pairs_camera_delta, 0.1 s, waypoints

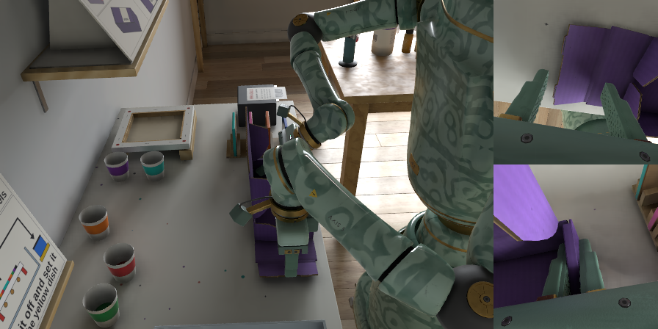R 36 9 1031, -76 53 38, -1 -59 81, 9. L 76 162 768, 4 75 65, -2 -65 76, 59. Base. Camera 1456, -4 -80 -60

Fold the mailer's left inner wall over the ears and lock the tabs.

R: position x=+0 y=+1 z=+1 rotation rx=-0.3 ry=-0.6 rz=+1.1 grip=-2 | L: position x=+0 y=+9 z=-7 rotation rx=-0.1 ry=+0.2 rz=+0.0 grip=-23 | base forward=+0 left=-1 turn_left=+0.0
